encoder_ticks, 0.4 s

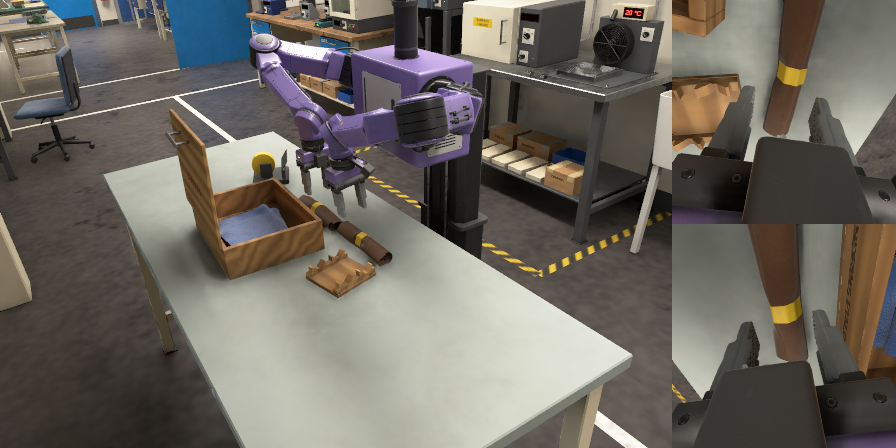R joints 111 42 57 141 -72 -79 24, 290 -114 977, 0 0 -100, 100 8 0, 52. L joints 110 42 64 138 -58 -83 27, 289 103 1003, -11 -1 -99, -99 -7 11, 53. Torso joints 838. Base. Camera 840 1217 1644, -36 -80 -48, -89 45 -8
3306,2528,2702,3657,1226,1149,2320,52,3301,2528,2771,3614,1386,1101,2360,53,838,0,0,2048

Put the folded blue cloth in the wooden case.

3306,2527,2702,3657,1226,1149,2321,52,3270,2517,2735,3637,1312,1137,2391,53,838,0,0,2048
